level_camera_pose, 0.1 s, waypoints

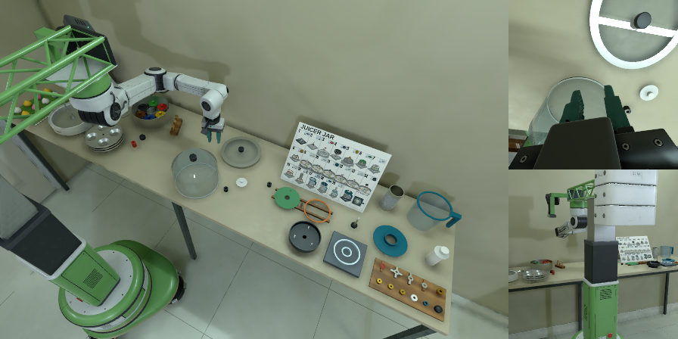R -146 990 948, 0 100 0, 99 1 -12, 32. Base. Camera 1977, 3 79 62, 100 -4 0
R464747487500600500599501488032 B500500500

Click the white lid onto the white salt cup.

R481749469500600501599500489032
